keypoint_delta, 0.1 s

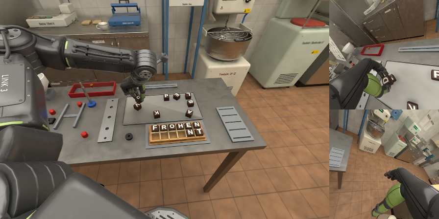R 533 142 67, 0 100 0, 45 0 89, 96, tips 15 -12 123, 21 106 124, 4 106 125, -13 107 122, -28 104 102. L -116 399 456, 5 100 1, 76 -3 -65, 24, tips 15 -26 124, 24 -65 126, 7 -66 125, -10 -42 57, -22 -41 52. Base. Head 27 47. Camera 490, 0 73 69, 100 0 0

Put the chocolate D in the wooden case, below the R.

R500500500 L512496483488499496525500489t501492498i499505499m499502499r500500500l500500500 B500500500
